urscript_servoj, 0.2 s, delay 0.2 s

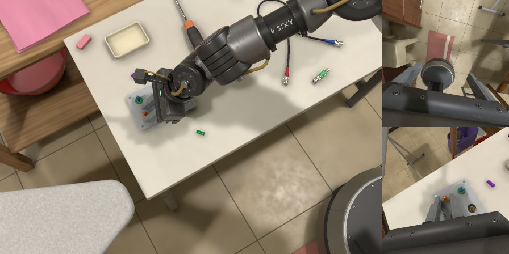R joints -57 122 24 72 -30 6 131, 632 -674 849, 54 -20 -82, -35 -94 0, 22. L joints 133 -9 -132 87 -42 44 -171, 528 -3 947, 0 0 -100, 0 -100 0, 110. Torso joints 592. Camera 674 -353 1671, -13 -28 -95, -87 49 -2
servoj([-0.9876, 2.1378, 0.4212, 1.2621, -0.5265, 0.1018, 2.2846]) # right
rq_move(204) # right
servoj([2.3156, -0.1515, -2.3095, 1.5195, -0.7257, 0.7736, -2.9836]) # left
rq_move(0) # left
set_torso([0.592])

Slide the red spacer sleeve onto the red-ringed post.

servoj([-0.9876, 2.1386, 0.4212, 1.2605, -0.5269, 0.1032, 2.2845]) # right
rq_move(255) # right
